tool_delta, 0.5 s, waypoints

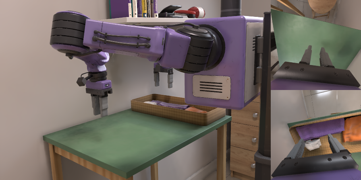R 141 275 1484, 0 100 1, 72 1 -69, 80. L -143 278 996, 0 100 -1, -73 1 68, 30. Base. Camera 1185, -1 20 98, 100 5 0

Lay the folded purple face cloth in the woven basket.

R512613462499499500514 L500500500500500500500 B500500500
